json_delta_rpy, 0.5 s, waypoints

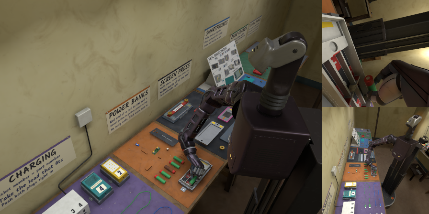R 202 -182 869, 13 63 -76, -82 50 28, 6, tips 12 26 105, 13 51 105, 5 38 53, -8 35 47, -18 35 43. Base. Camera 276 568 1885, 10 -78 -62, -99 -15 2

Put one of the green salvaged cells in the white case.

{"arm": {"position": {"x": -0.2, "y": 0.3, "z": -8.5}, "rotation": {"roll": 0.2, "pitch": -0.1, "yaw": -0.2}, "grip": 0.00, "thumb": {"thumb_x": 2.0, "thumb_y": 14.0, "thumb_z": -5.0}, "index": {"index_x": 2.0, "index_y": -13.0, "index_z": -5.0}, "middle": {"middle_x": 0.0, "middle_y": 0.0, "middle_z": -0.1}, "ring": {"ring_x": -0.5, "ring_y": 0.6, "ring_z": -0.5}, "little": {"little_x": 0.3, "little_y": 0.0, "little_z": -0.1}}}
